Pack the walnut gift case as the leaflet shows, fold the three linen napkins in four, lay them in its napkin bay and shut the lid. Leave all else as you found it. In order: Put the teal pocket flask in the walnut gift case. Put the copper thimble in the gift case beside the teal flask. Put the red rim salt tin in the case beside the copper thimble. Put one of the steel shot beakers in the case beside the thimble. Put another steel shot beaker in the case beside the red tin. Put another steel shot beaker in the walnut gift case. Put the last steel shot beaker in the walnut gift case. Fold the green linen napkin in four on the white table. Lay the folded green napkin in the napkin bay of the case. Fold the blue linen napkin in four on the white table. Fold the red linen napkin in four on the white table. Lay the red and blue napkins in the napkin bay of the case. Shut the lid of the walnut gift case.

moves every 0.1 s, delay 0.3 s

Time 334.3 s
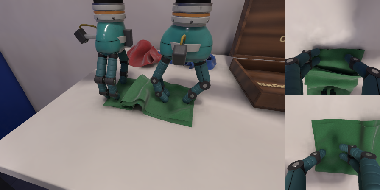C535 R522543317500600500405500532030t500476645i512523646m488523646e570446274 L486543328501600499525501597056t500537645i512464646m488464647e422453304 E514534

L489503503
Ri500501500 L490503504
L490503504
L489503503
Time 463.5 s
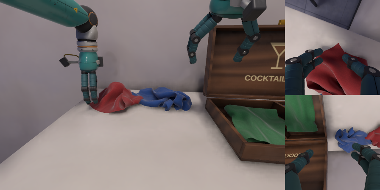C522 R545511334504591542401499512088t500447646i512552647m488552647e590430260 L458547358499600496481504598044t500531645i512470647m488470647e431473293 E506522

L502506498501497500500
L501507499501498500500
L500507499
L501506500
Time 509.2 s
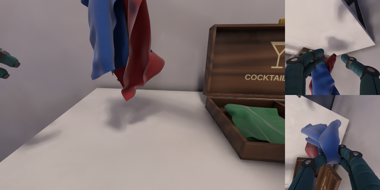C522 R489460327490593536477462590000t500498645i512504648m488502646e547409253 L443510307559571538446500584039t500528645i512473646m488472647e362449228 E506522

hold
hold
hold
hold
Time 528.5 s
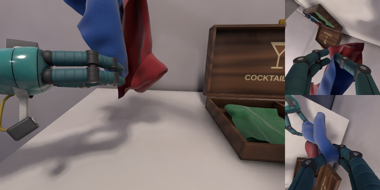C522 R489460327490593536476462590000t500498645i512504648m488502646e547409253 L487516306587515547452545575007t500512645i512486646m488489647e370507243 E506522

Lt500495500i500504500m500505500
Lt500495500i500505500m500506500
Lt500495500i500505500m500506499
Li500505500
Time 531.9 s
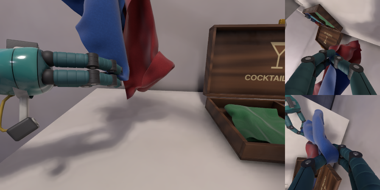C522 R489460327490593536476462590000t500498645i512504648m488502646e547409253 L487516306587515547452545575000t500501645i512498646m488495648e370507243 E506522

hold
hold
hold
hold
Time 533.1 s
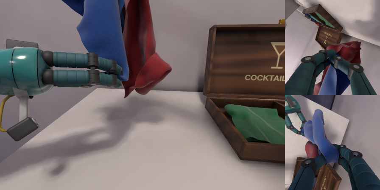C522 R489460327490593536476462590000t500498645i512504648m488502646e547409253 L487516306587515547452545575000t500501645i512498646m488495648e370507243 E506522

R503505501 L497497500500501503500
R507509503 L495494500500502506500
R509513505 L494493500499503508500
R510515505 L492492500499503509500
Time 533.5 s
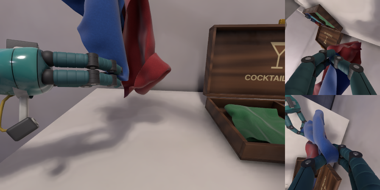C522 R489461327490593536476462590000t500498645i512504648m488502646e548409253 L486516307587516546452545575000t500501645i512498646m488495648e369504244 E506522

R510516505 L492491500499503509500
R511515504 L492491500500504509500
R511515505 L491491500500504509500
R511516505 L491491500499504510500
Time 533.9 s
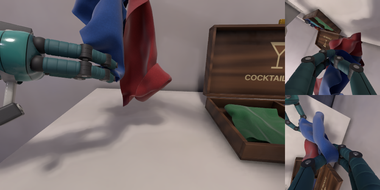C522 R493466329490593536477462590000t500498645i512504648m488502646e552411255 L483513306586527543450540577000t500500644i512498646m488495648e366486248 E506522

R510516505 L491490500499503510500
R511516505 L491490501500503510500
R510516504 L492491500499504509500m500523487
R510515504 L493491500499504509500
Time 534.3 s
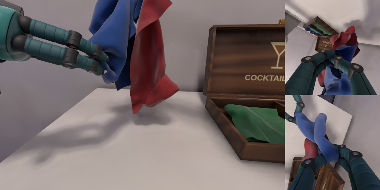C522 R497473331490593536477462590000t500498645i512504648m488502646e556413257 L479509306584539538449533579000t500500644i512498646m488495648e367464250 E506522

R510515505 L493491499499504510500
R511516505500500500500e506504503 L493491500500504510500
R510516505e505504503 L493491500500503509500
R509516504e505504503 L493490500499503509500
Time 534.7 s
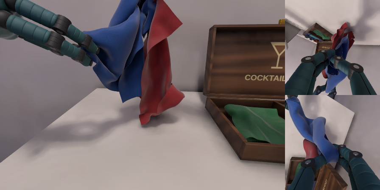C522 R502480333490593536477462590000t500498645i512504648m488502646e559415259 L476505306580550534449527582000t500500644i512498646m488494648e367457248 E506522

R509517503e505505504 L493491501498503510500
R508516502e505504503 L494490502499503510500
R507516501e504503502 L496490502499503510500
R506519500e503505504 L498492501498503510500
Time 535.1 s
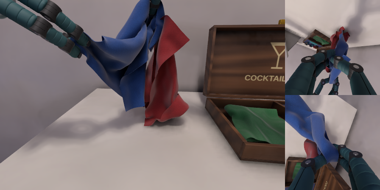C522 R506488335490593536476462590000t500498645i512504648m488502646e561417261 L472502306573561529450520584000t500500644i512498646m488494648e368455248 E506522

R504518499e502504503 L499490503499502509500
R503518498e501503502 L499490504499502509500t500480487
R502519496e500503502 L500491504498502510500
R500520495e499503502 L502490504497501510500
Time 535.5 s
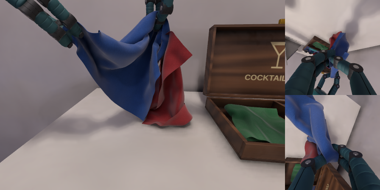C522 R509495335491593537477462590000t500498645i512504648m488502646e563418262 L471498307565572525451515586000t500499644i512499645m488495648e370452252 E506522

R499520494e496502502 L503490504497501510500
R499521494 L504491504497501510500
R499520493 L504490504498501510500
R499520493 L504490505498501509500
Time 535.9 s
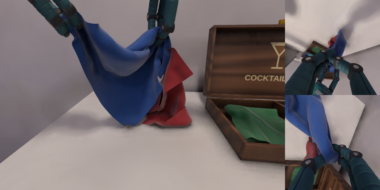C522 R510503333491593537477462590000t500498645i512504648m488502646e562420263 L471494308554581521451510587000t500499644i512499645m488495648e376449258 E506522

R499520493 L503491505497501509500
R499520494 L503491504497500510500
R499519494e492503503 L504490504498500510500
R499519493e491502502 L504490505498501510500
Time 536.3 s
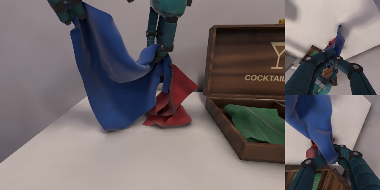C522 R509512331491593537477462590000t500498645i512504648m488502646e560421264 L472490310543589517452507587000t500499644i512499645m488495648e383446265 E506522

R499520494500500501500e493504503 L504491505497501510500
R499519494e497507505 L503491504497501509500
R500518494e501509506 L503492504498501509500
R499513496 L503493503499501507500
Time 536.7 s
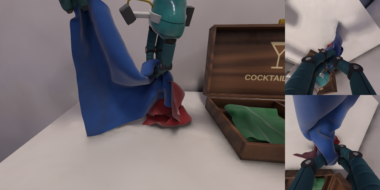C522 R509521328491593537477462589000t500498645i512504648m488502646e557423265 L473486312530595513452503588000t500498643i512499645m488494649e391442271 E506522

R499507497 L502495502499500504500
R500505498
L500500500500500501500
hold
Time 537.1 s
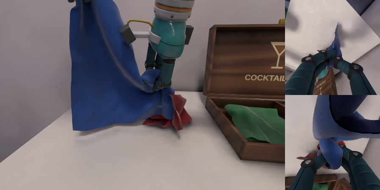C522 R508527326490592537477462590000t500498645i512504648m488502646e557425267 L474482313519598510453500588000t500498643i512499645m488494649e398440274 E506522

L500500500
hold
hold
hold
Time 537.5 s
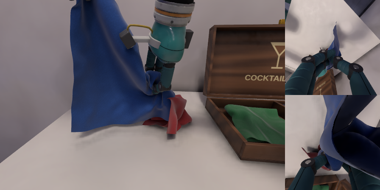C522 R508528326490592537477462590000t500498645i512504648m488502646e556425267 L474482313518598510453500588000t500498643i512499645m488494649e398440275 E506522

hold
hold
hold
hold
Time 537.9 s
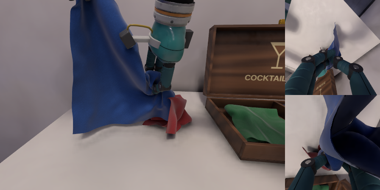C522 R508528326490592537477462590000t500498645i512504648m488502646e556425267 L474482313518598510453500588000t500498643i512499645m488494649e398440275 E506522

hold
hold
Rt500519488i500481489m500486491
Rt500501496i500500497m500502497
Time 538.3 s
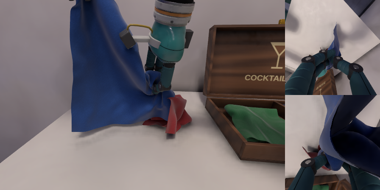C522 R508528326490592537477462590000t500498645i512504648m488502646e556425267 L474482313518598510453500588000t500498643i512499645m488494649e398440275 E506522

Rt500483500i500517499m500523501
Rt500470502i500523500m500529501
Rt500469502i500527499m500528501
Rt500481501i500517500m500515500
Rt500493500i500509499m500506500
hold
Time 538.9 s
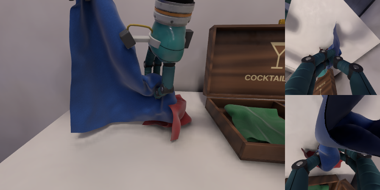C522 R508528326490592537477462590036t500473646i512525647m488527647e556425267 L474482313518598510453500588000t500498643i512499645m488494649e398440275 E506522

Ri500501500
hold
hold
hold
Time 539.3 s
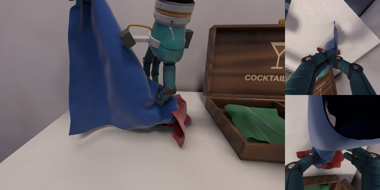C522 R508528326490592537477462590051t500466646i512533646m488533647e556425267 L474482313518598510453500588000t500498643i512499645m488494649e398440275 E506522

hold
hold
hold
hold
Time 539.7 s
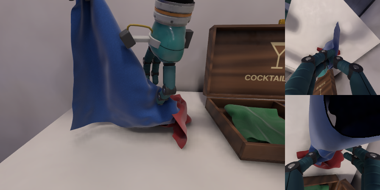C522 R508528326490592537477462590051t500466646i512533647m488533647e556425267 L474482313518598510453500588000t500498643i512499645m488494649e398440275 E506522

hold
hold
hold
hold
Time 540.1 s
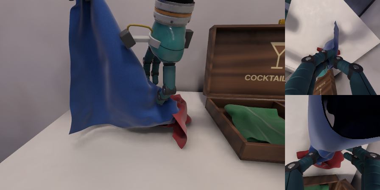C522 R508528326490592537477462590051t500466646i512533647m488533647e556425267 L474482313518598510453500588000t500498643i512499645m488494649e398440275 E506522

hold
hold
hold
hold
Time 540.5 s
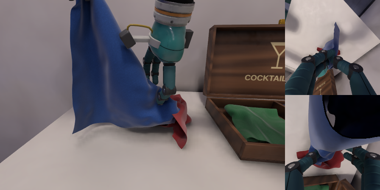C522 R508528326490592537477462590051t500466646i512533647m488533647e556425267 L474482313518598510453500588000t500498643i512499645m488494649e398440275 E506522

hold
hold
hold
hold
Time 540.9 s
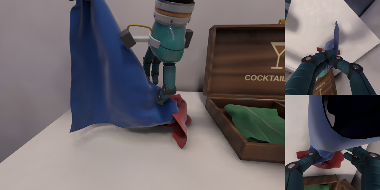C522 R508528326490592537477462590051t500466646i512533647m488533647e556425267 L474482313518598510453500588000t500498643i512499645m488494649e398440275 E506522

hold
hold
hold
hold
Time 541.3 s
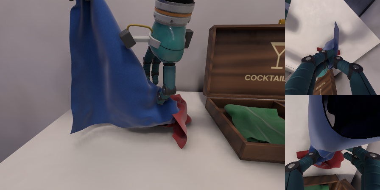C522 R508528326490592537477462590051t500466646i512533647m488533647e556425267 L474482313518598510453500588000t500498643i512499645m488494649e398440275 E506522

R500500500500499500500t500501500i500499500m500499500
R502498499t500505500i500495500m500495500 L500499500
R505495497500498500500e512499499 L500498500500500500500
R509491495501496500500t500505500i500495500m500495500e522498497 L499496500500501499500
R514488493502495501500t500506498i500495499m500495499 L498495501500502499500
R516486493503493501500t500501500i500499500m500499500 L498494501501503499500
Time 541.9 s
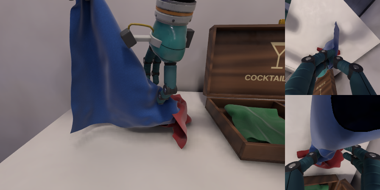C522 R509527325490592537475462589044t500469646i512530647m488530647e559425267 L474482313518598510453500588000t500498643i512499645m488494649e398440275 E506522

R516487492503492500500i500499500 L498495501501502499500
R514487492503491499500e526494490 L498494501501502498500
R512487493503490499500e528499492 L498493502501502498500
R510491494504489498500e522500493 L499494502501502499500
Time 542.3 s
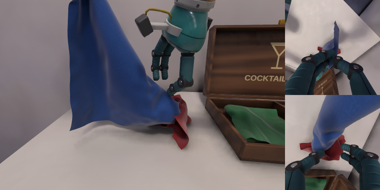C522 R515522322485591539467458585038t500472645i512527647m488527647e569422263 L473480314520597510456500590000t500498643i512499645m488494649e397440274 E506522

R507493496505488497500 L500494501501502499500
R504493496505488496500 L500493501501502499500
R504496495504489496500 L499496501501502499500
R505495497505488497500 L499495502501502499500
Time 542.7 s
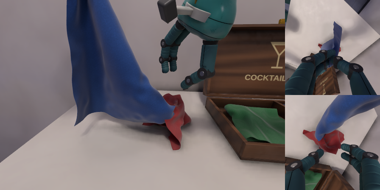C522 R520517320481589542453454575039t500471646i512527647m488527647e578420259 L473477314523597511459499591000t500498643i512499645m488494649e396439273 E506522

R505495496505488497500e514500494 L500494502501502499500
R505494496505488497500e518506496 L500494501501502498500
R504494496505488496500 L500494501
R505495496505488496500 L499494502501501499500
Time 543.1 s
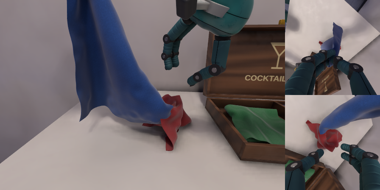C522 R522515318478587545438452562039t500471646i512527647m488527647e583420257 L473475315525596512462499592000t500499643i512499645m488494648e396439273 E506522

R504494496505488497500 L499494502501502499500
R505495496505488497500 L500495501501502499500
R505495496505488496500 L500495501501502498500
R505495497505489496500 L500494501501502498500
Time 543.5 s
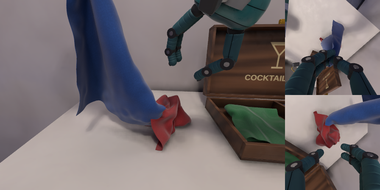C522 R523512316475584547425452546039t500471646i512527647m488527647e589420254 L473472316527595513464498593000t500499643i512499645m488494648e395439272 E506522

R504495497505488497500 L499495501501502499500
R504495496504488497500e513503493 L499495502501501499500
R504494496505488497500e515507494 L500495502501501499500
R505494496505488497500e516505492 L500494501501502498500
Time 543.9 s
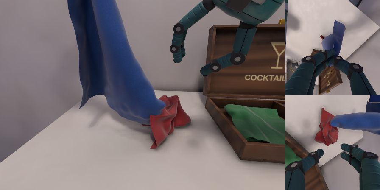C522 R525510315471582549416453528039t500471646i512527647m488527647e593420251 L473470316530595513467497594000t500499643i512499645m488494648e394439272 E506522

R505496496505488496500 L500495501501502498500
R504494497505488496500 L499495502502502499500
R504494497505488497500 L499494502502502499500
R505495496505488497500 L500494501501502499500e499496497
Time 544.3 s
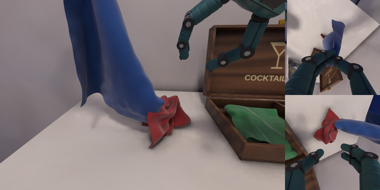C522 R527508313466580549410457509039t500471646i512527647m488527647e599422248 L473468317533594514469497595000t500498643i512499645m488494648e394439271 E506522

R505495496505488497500e512504492 L500495501501502499500
R505494496505488496500e514509493 L500494502
R504495497504489496500e515508493 L500495502501501499500
R504494497505488497500e510504492 L500493501501502498500
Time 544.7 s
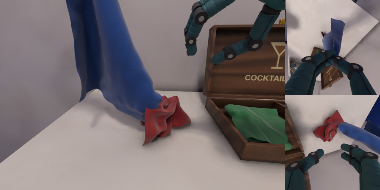C522 R529505311461578548408461489039t500471646i512527647m488527647e603422244 L473465317534593515471495596000t500498643i512499645m488494648e394438271 E506522

R505498496504488497500 L499498501501502498500
R504493498505490497500 L500493501
R503496497504491497500 L500496501501501499500
R502497498502493498500
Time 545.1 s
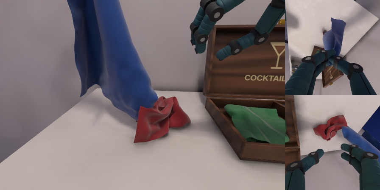C522 R531503310457577546410468470039t500471646i512527647m488527647e608425241 L472463318537592516473494596000t500498643i512499645m488494648e393437270 E506522

R502498499501496499500 L499498501500501500500
hold
R500500500
hold
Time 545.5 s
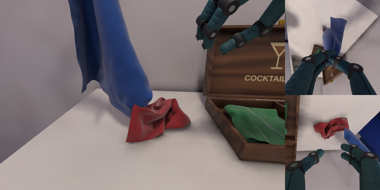C522 R532502309455577545413472460039t500471646i512527647m488527647e611427239 L472462318538591516474494596000t500499644i512499645m488494648e393437270 E506522

hold
Li500514492
hold
hold
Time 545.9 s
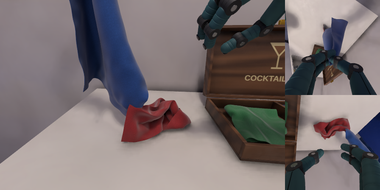C522 R532502309454577545413472460039t500471646i512527647m488527647e611427239 L472462318538591516475494597000t500499644i512499645m488494648e393437270 E506522

hold
hold
hold
hold
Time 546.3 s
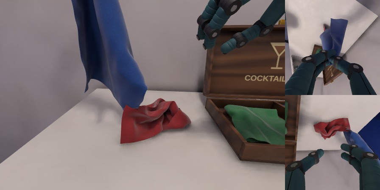C522 R532502309454577545413472460039t500471646i512527647m488527647e611427239 L472462318538591516475494597000t500499644i512499645m488494648e393437270 E506522

hold
hold
hold
hold
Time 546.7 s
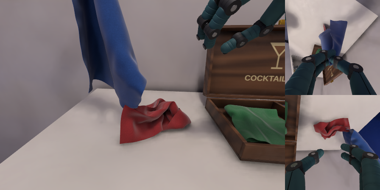C522 R532502309454577545413472460039t500471646i512527647m488527647e611427239 L472462318538591516475494597000t500499644i512499645m488494648e393437270 E506522

hold
hold
hold
hold
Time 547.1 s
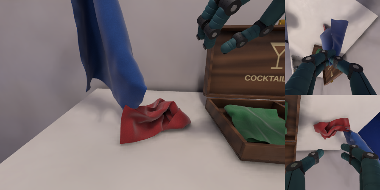C522 R532502309454577545413472460039t500471646i512527647m488527647e611427239 L472462318538591516475494597000t500499644i512499645m488494648e393437270 E506522

hold
hold
hold
hold
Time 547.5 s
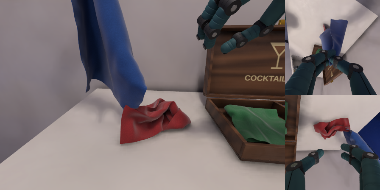C522 R532502309454577545413472460039t500471646i512527647m488527647e611427239 L472462318538591516475494597000t500499644i512499645m488494648e393437270 E506522

hold
L501500500501501500500
L501500500501503501500
L500499499502505502500
L500498499503507503500
L500498499503508503500
